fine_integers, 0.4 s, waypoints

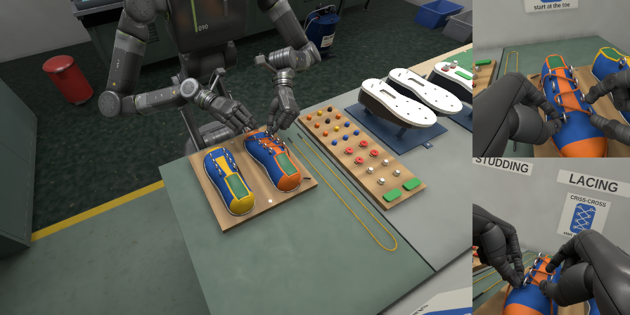R 496 -63 103, 60 51 -62, 72 0 69, 4, tips 15 33 124, 16 61 125, 6 44 74, -10 40 66, -21 39 59. L 517 -8 74, 19 -57 -80, -98 -9 -17, 0, tips 15 -38 124, 16 -54 126, 7 -44 65, -10 -41 59, -22 -41 53. Base. Camera 928 -312 604, -56 24 -80, 45 89 -4
49633,-6255,10312,16827,20962,12815,409,1484,3313,12433,1567,6086,12532,633,4356,7431,-973,4026,6600,-2114,3930,5925,51709,-785,7373,19633,-19011,8024,0,1464,-3828,12434,1639,-5360,12610,654,-4408,6536,-964,-4147,5877,-2152,-4054,5318,0,0,0

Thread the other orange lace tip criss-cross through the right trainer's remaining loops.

49629,-6252,10321,16827,20958,12818,391,1479,3275,12423,1515,6166,12532,628,4350,7398,-978,4039,6590,-2085,3930,5926,51656,-1032,7400,18981,-18628,8383,0,1584,-4582,12228,1759,-4591,12364,652,-4409,6525,-970,-4160,5866,-2124,-4056,5306,-2,-3,0
